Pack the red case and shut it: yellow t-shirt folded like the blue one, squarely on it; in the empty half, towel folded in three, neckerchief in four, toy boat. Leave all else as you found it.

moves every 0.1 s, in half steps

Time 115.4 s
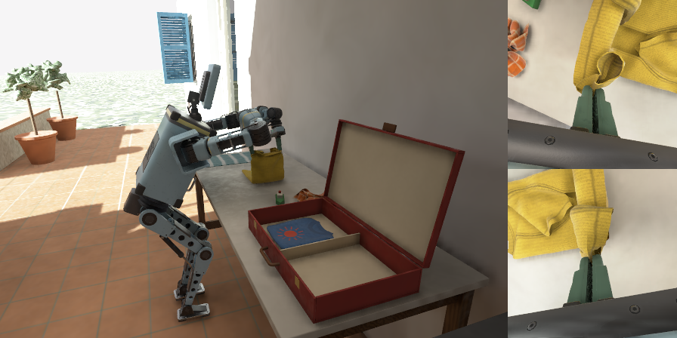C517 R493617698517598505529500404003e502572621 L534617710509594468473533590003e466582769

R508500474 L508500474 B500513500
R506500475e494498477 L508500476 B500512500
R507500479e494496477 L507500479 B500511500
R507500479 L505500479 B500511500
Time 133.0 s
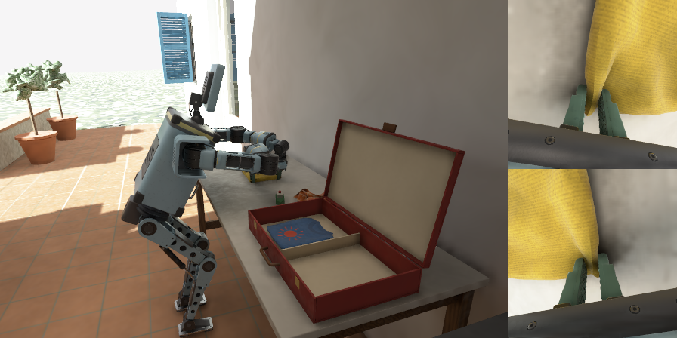C517 R492662705501594533528531409017e511607613 L532662718491595530473468591017e473599744

R497504507509500503500 L499506508509500503500
R499504506507500503496 L499506508509500503495
R499504506506500501500 L498508511509498503500
R499504506506500501495 L497506509506500501494
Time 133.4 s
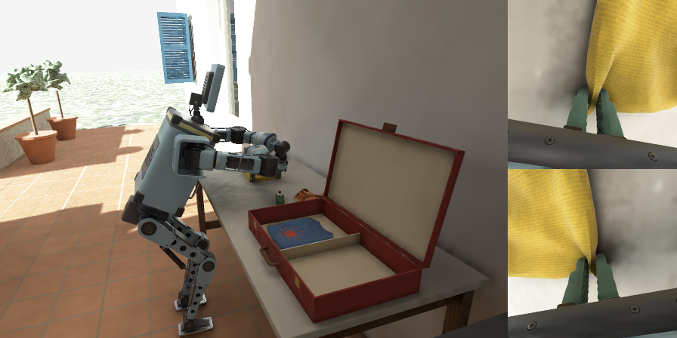C517 R492662706500592538527537411011e511609611 L531662719489593535473463589012e474599741

R499506504504500501500 L497506509506500501500
R500504502502500502500
R500506502 L500508502
hold
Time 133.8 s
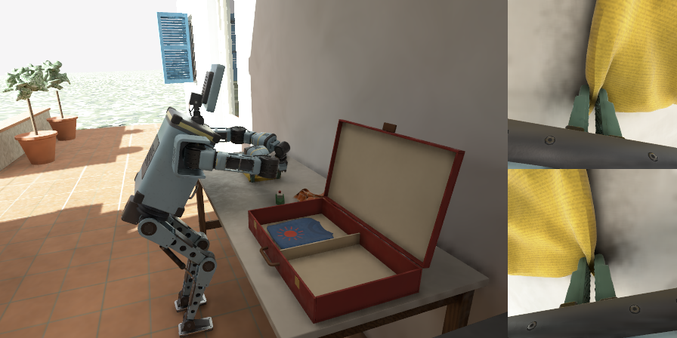C517 R492662707499592540527539412008e511610610 L531662720489592538474461588009e474599741

L500508502498500500504
L500508502498500500490
hold
L501508504
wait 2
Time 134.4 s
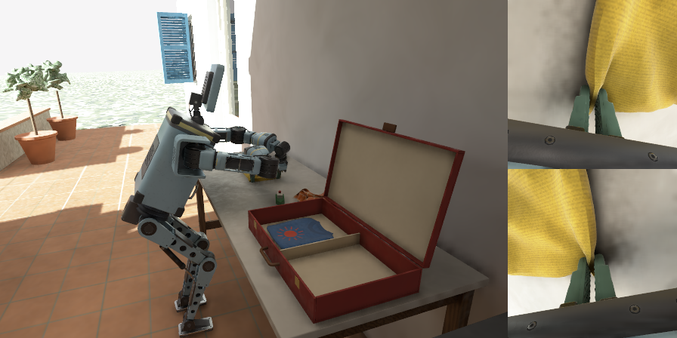C517 R492662707499592540527539412008e511610610 L531662720489592537474461588009e474599741

hold
hold
hold
L500510502
hold
hold
L500508502
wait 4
L500510502
hold
hold
L500508502
R501508504
hold
R500506502
L501510504
hold
hold
L500508502
hold
hold
hold
L501510504
hold
L500508502
hold
R501508504
L501510504
R500506502
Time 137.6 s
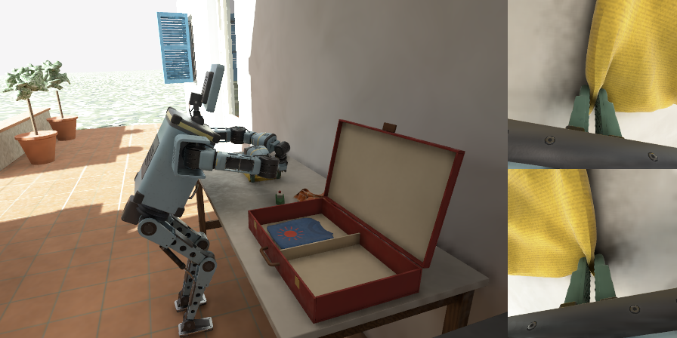C517 R492662707499592540527539412008e511610610 L531662720489592537474461588009e474599741

L500508502
hold
hold
L501510504
hold
L500508502
hold
hold
L501510504
hold
L500508502
R501508504
hold
R500506502 L501510504
hold
hold
L500508502
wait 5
R499498508498500500500 L499498506498500500500
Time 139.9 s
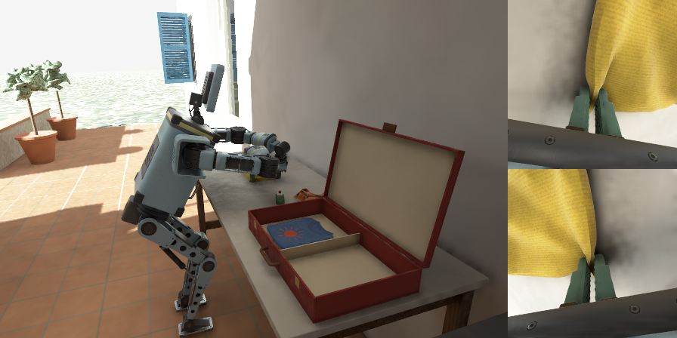C517 R492662707499592540527539412008e511610610 L531662720489592538474461588009e474599741

R496488513494500499500 L497488509494500499500
R496480515494500499500 L497480509492498499500
R496476513494500499500 L499476508491498497500
R496468511491500497500 L499466506491500497500
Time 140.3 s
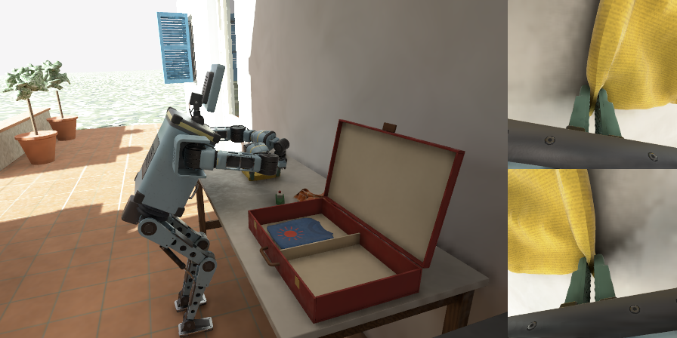C517 R491658709500593536527535410007e511607615 L531659721490594533473466590008e473597746

R496458511489500496500 L495456509489500498500
R494452511487500496500 L494452511487500496500
R494452511487500496500 L496452511487500496500
R496452511487502496500e494454539 L495452509487500496500
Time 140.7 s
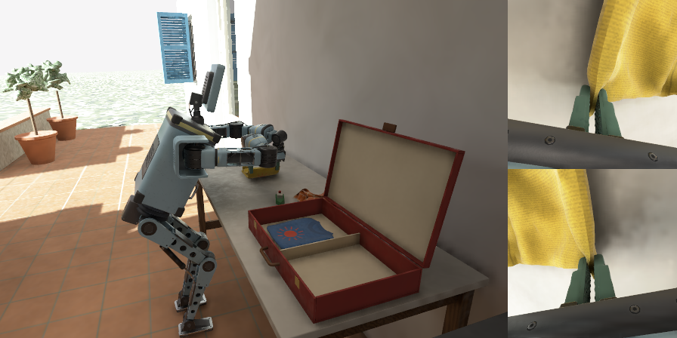C517 R490649711503596528528526408007e510599622 L530649723493597525472474592008e471592753

R496452511488502498500e494454535 L495454509488500498500
R494452511488500498500 L496452511487500496500e487474531
R493454509487500496500 L494454511487500496500
R494452511487500496500 L496450511487500496500
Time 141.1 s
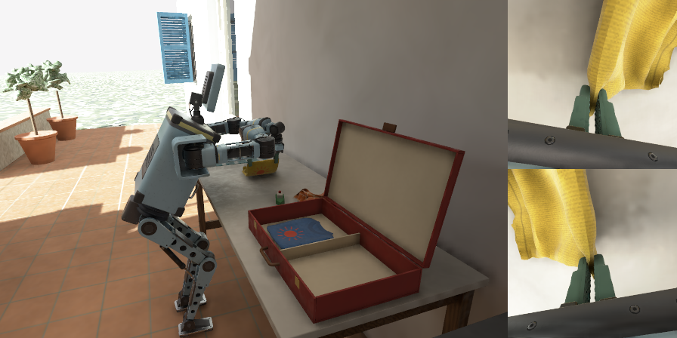C517 R489638714505598519528516405007e509590630 L529638726496599516471484594008e468587760

R493452509487500496500 L495454509488500498500
R495446505489500498500 L495446505489500498500
R496440501494500499500 L494440501494500499500
R496436499496500499500 L496436499496500499500
